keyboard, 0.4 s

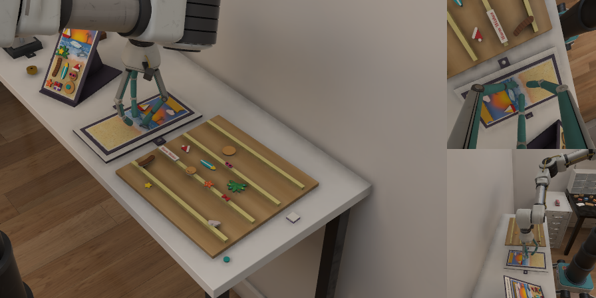R -200 889 1157, -14 99 -4, -97 -13 23, 26, tips 0 -19 200, 17 10 199, -17 10 200. Base. Camera 925, 0 65 76, 100 0 0

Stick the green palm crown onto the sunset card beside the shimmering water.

> f4
